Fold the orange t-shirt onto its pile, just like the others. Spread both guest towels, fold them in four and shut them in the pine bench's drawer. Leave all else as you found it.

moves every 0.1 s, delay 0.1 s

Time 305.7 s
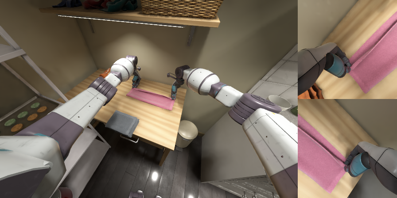C549 R557664399488581442516559579000t523552650i529571654m506566652e606584306 L466663437466581453452442434000t522448651i531432654m506433653e443588339 E512548

R501500502 L500500502
hold
hold
hold
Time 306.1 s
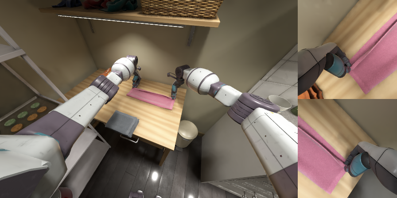C549 R557664400488581442516559579000t523552650i529571654m506566652e605584307 L466664437466581453452442434000t522448651i531432654m506433653e445587340 E512548

hold
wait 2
R500499499
hold
hold
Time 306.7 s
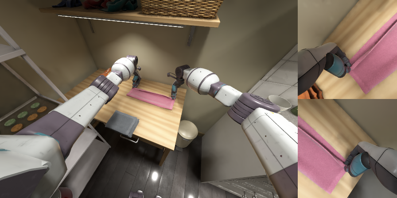C549 R557663400488581442516559579000t523552650i529571654m506566652e605584307 L466664437466581453452442434000t522448651i531432654m506433653e445587340 E512548

hold
R500500502t502517494i500485495 L500499501
R501500503t501513495i500487495m500498499 L501499502t502486495i499511496m500502499
R502499504t500508497i500491497m500500501 L501498504t500499500i499501499m500497501
R502499503t499499500i501496499m500503501 L501499504t500507502i499497501m500495502
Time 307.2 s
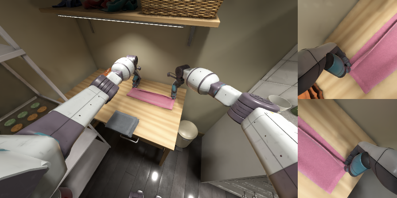C549 R557663401488581442516559579000t523552651i529571654m506566652e604584307 L466663438466581453452442434000t522448651i531432654m506433653e446586340 E512548

R502498503t499489502i501504500m500509502 L502498504t500512502i499492501m500491502
R502497503t499491502i500502500m500506501 L502497503t500509502i500495501m500496501
R502496503t499488502i500506500m500507501 L501497503t500507500i500495500m500496500
R502496503501500500500t500496501i500502501m500502501 L500497503t500501500i500499500m500499500
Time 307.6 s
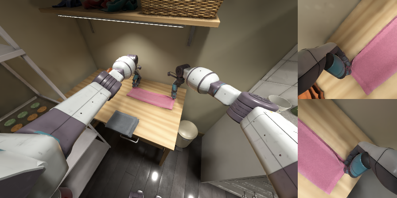C549 R558663402488581442516559579009t522544652i530573654m506573654e604583308 L467662439466581453452442434012t521458653i530426655m506425655e450582342 E512548

R502493504503500499500t500495500i500505500m500505500 L501492504502503498500t500503500i500496500m500496500
R503489504506499499500t500499500i500501500m500502500e514492496 L502486504505506496500t500501500i500499500m500498500
R503483503508499499500t500496500i500504500m500505500 L501481502506508495500t500504500i500496500m500496500
R503480501508499498500t500499500i500501500m500501500 L500478501506508495500t500501500i500499500m500499500
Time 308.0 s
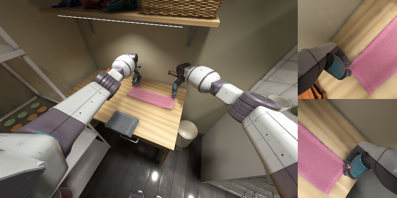C549 R559660404489583445516556582019t521538653i530578654m506578654e605581307 L467659441466583456448445434018t521461653i530423655m506423655e446584341 E512548

R503478501508500498500t500496500i500505500m500504500 L501477501506508494500t500504500i500496500m500496500
R505481500508499499500t500494500i500506500m500505500 L500484500506509494500t500501500i500499500m500499500
R506484499507499499500 L499492499504511493500t500505500i500496500m500496500
R506485498507498500500t500499500i500501500m500501500 L499496499502513492500t500506500i500495500m500495500
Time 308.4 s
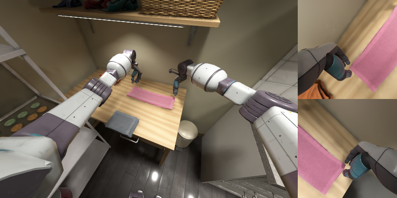C549 R560653405492588454517547587025t521535653i530581654m506581654e614578304 L468652442468589467439454436023t521464653i530420655m506420655e435591338 E512548

R507486496506497500500t500498500i500501500m500502500 L499498498501515491500
R510488494506497500500i500501500 L497498497501515491500t500501500i500499500m500499500
R512488493506497499500 L496498496502515491500t500501500i500498500m500499500
R515487493506498499500i500501500e522493485 L496498495502515491500i500499500
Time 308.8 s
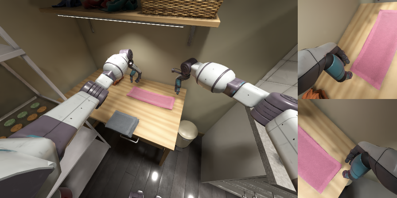C549 R564647403494593464514537592034t521531653i530585655m506585655e621576299 L467650441473594477421465450034t521469653i530415655m506415655e431593336 E512548

R516488491506498500500e523493483 L496499494501515491500t500502500i500498500m500498500
R518488491506497500500 L495498494501515492500
R520489489506497500500 L495498493502515492500
R521490488506497500500 L494500492502515491500
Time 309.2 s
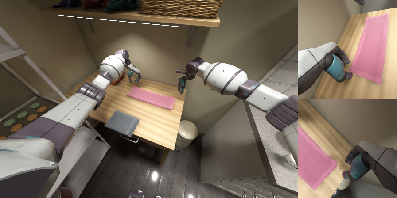C549 R570641401496596472511528595035t521530653i530586655m506586655e631574292 L466649440481597485408477467036t521470653i530414655m506414655e428594335 E512548

R523491486506498500500 L493500491501515491500
R525489486506498500500 L493499491501515492500i500499500m500499500
R527490485506497500500e525493472 L493499490501515492500
R528492484506497499500t500499500i500501500m500501500 L492500489501515492500t500501500
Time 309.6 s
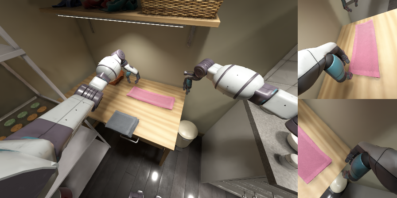C549 R579637396497598481507519598035t521530653i530586655m506586655e641573282 L464649437490599491401489488037t521471653i530413655m506413655e425595333 E512548

R530492482506497499500 L491499488501515491500
R530493481506498500500 L491500487501515491500
R532493480506498500500 L490500486501515491500
R534494479506497500500 L491499486501516492500t501501500i500499500m500499500
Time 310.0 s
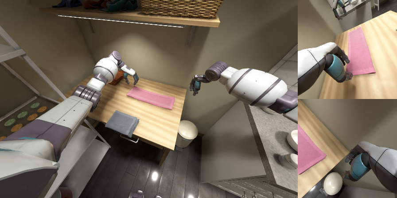C549 R591634389499599490503510599037t521530653i530587655m506587655e651571270 L461649432501600495400501509038t521471653i530413655m506412655e422596332 E512548

R536495477506497500500e523491460 L490500485501516492500
R534496477506498500500e521490461 L490500485501514492500
R522497485504499500500 L493501490501509495500
hold
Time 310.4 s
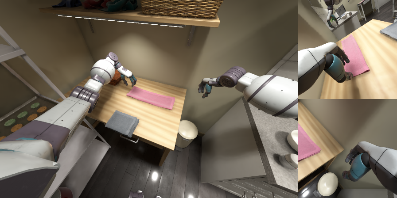C549 R605632381500600499500501600037t521530653i530587655m506587655e660568254 L457649426512599496405513530040t522472653i530412655m506412655e419597331 E512548

hold
hold
L500501500
hold
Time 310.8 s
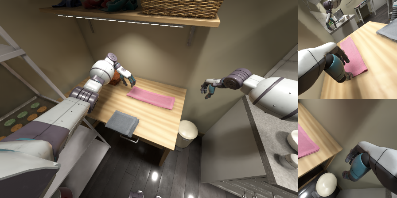C549 R607632379500600500499500600037t521529653i530587655m506587655e661567251 L457649425513599496407514533040t522472653i530412655m506412655e419597331 E512548

hold
hold
R500500500 L503512501
L506524503
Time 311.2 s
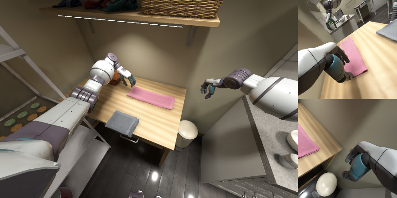C549 R607631380500600500499500600037t521529653i530587655m506587655e661567251 L457648425513599496407514533040t522472653i530412655m506412655e419597331 E512548

L508529502
L507525503
L505521502
L503518501
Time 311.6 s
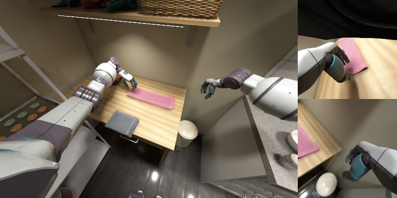C549 R607631379500600500499500600037t521529653i530587655m506587655e661567251 L459657425513599495407514533040t522472653i530412655m506412655e424597332 E512548

L502515500
L501513500
L500511500
L500508500
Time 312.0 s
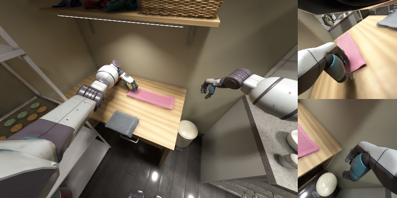C549 R607631379500600500500500600037t521529653i530587655m506587655e661567251 L460665426513599496407514533040t522472653i530412655m506412655e427596334 E512548

hold
L500504499
Lt500501500
hold
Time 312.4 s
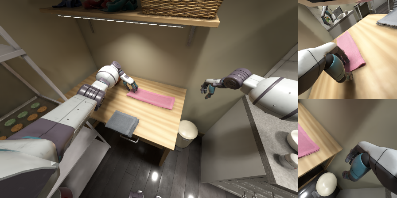C549 R607632380500600500499500600037t521529653i530587655m506587655e661567251 L460666426513599496407513533040t521472653i530412655m506411655e428596334 E512548

hold
L500504500499500499500
Lt500500501i500502500m500502500
L501504499499500498500t500500501m500501500
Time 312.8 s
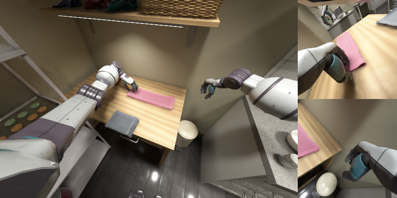C549 R607631379500600500499500600037t521529653i530587655m506587655e661567251 L460666426513599496407514533039t522471653i530412655m506411655e428595334 E512548

L502504499499500498500t500494499i500505499m500503499
L503504498499500498500t501486497i500509498m500505498
L504504498499500497500t501483496i500510497m500506498
L503503499t502479494i500514496m500508498
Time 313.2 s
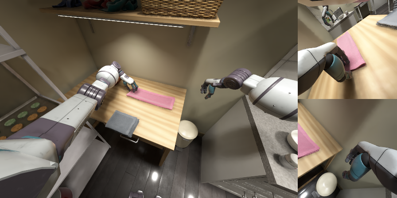C549 R607632379500600500499500600037t521529653i530587655m506587655e661567251 L461667426514599495407515533026t522464652i530418653m506416653e429595335 E512548

L503501499499500498500t502481494i500513496m500507498
L503501499499500498500i499511497m500507498
L503501499t501490497i499508498m500505499
L502500499500500498500i500509498m500504500
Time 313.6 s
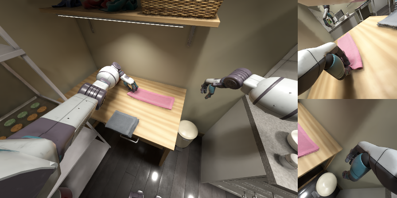C549 R607631379500600500500500600037t521529653i530587655m506587655e661567251 L462667425518598494407519533004t523450648i530427651m506423651e430594335 E512548

Lt501489497i500510498m500504500
L501501499499500499500t501488496i500511497m500505499
L501501499499500499500t501487496i500512497m500505499
L502501499499500498500
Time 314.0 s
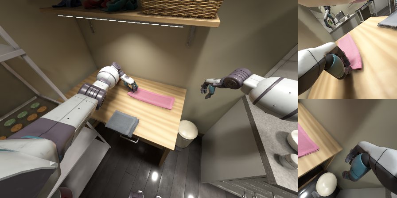C549 R607631379500600500499500600037t521529653i530587655m506587655e661567251 L463667425519598493408520533002t523449649i530427652m506427652e430595335 E512548

Lt501486495i499513496m501505499
L502501500499500498500t501485494i499514495
Lt501484494m500505499
L502501500499500498500t501483494i500515495m500505499
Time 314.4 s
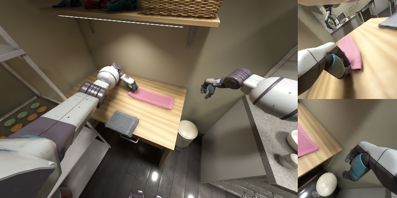C549 R607631379500600500499500600037t521529653i530587655m506587655e661567251 L463667425521597493408523533001t523450650i530428653m506429652e431593336 E512548

L502502499
L502501499499500498500t501482493i499516494m500505498
Li499516494m500506498
Lt501481493
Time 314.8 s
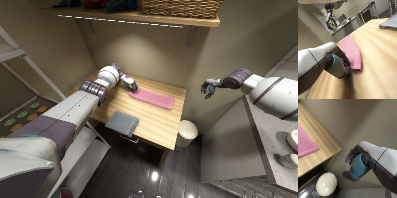C549 R607631379500600500499500600037t521529653i530587655m506587655e661567251 L464667425524597491409526532000t523449650i530429654m506430652e432591337 E512548

hold
L501502500i499517494m501506498
Lt502480492
Li499518493
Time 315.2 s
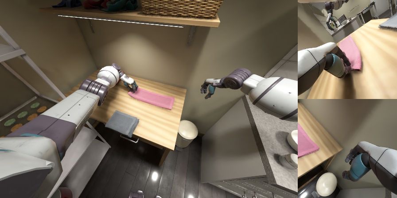C549 R607631379500600500499500600037t521529653i530587655m506587655e661567251 L464667425524597491409526532000t523449651i530429654m506431653e433590338 E512548

L501501500m500507498
L502495499501500501500
L503488499501500503500
L503483498501500504500t502478491i500518493m500506497
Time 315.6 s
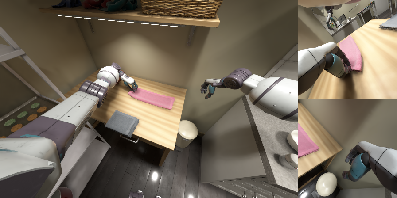C549 R607632379500600500500500600037t521529653i530587655m506587655e661567251 L464665424523597492409524533000t523450651i530429654m506432653e431592336 E512548

L503478499502500503500m500506497
L503481497501500503500e486508492
L503483498501500503500i498518493
L502488500m501506497
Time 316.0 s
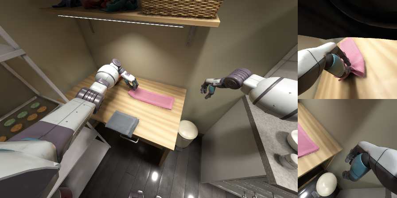C549 R607631379500600500499500600037t521529653i530587655m506587655e661567251 L465658424518598494407519533000t523449651i531430654m506433653e425599332 E512548

hold
Li499519492
L500500500500500500500
hold
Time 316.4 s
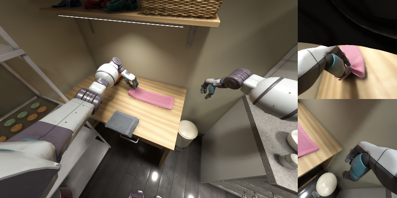C549 R607631379500600500499500600037t521529653i530587655m506587655e661567251 L466656424517598494407518533000t522450651i529430654m506434653e424599331 E512548

hold
hold
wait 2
L505488498500500502500
L511475496501500504500
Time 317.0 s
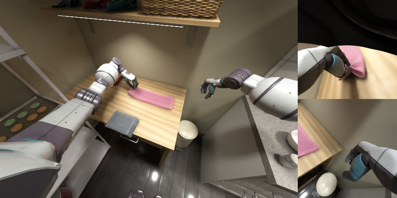C549 R607631379500600500499500600037t521529653i530587655m506587655e661567251 L466656424517598494407517533000t522450651i528430654m506434653e424600331 E512548

L516468494502500505500
L518470491502500504500
L521473490501500504500
L524473490501500504500
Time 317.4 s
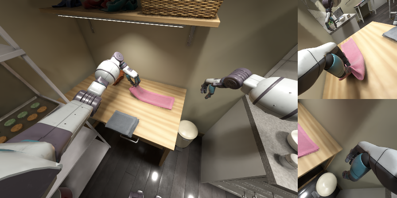C549 R607631379500600500500500600037t521529653i530587655m506587655e661567251 L470646422511599496406512533000t522450651i528430654m506434653e422602329 E512548

L529474489502500506500
L533475486502500507500t503477491
L538478484503500508500
L541482482503500508500
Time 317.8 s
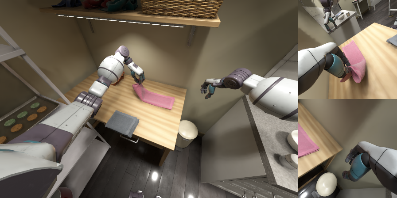C549 R607631379500600500499500600037t521529653i530587655m506587655e661567251 L482634417502600499406502533000t522450651i528430654m506434653e423603328 E512548

L542488482503500507500
L541492483502500507500m500506497
L539496484502500508500
L540498484502500508500
